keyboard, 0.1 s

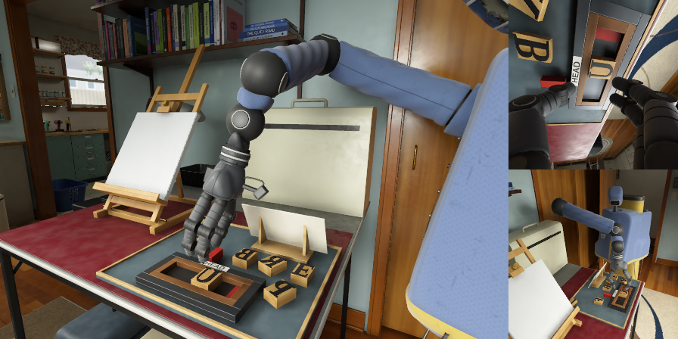R -95 265 531, -30 95 -7, -32 -17 -93, 58, tips 0 -41 177, 15 40 178, -15 40 178. Base. Camera 361, 0 20 98, 100 0 0

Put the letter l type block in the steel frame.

> a1 r3 w3 q1 j2
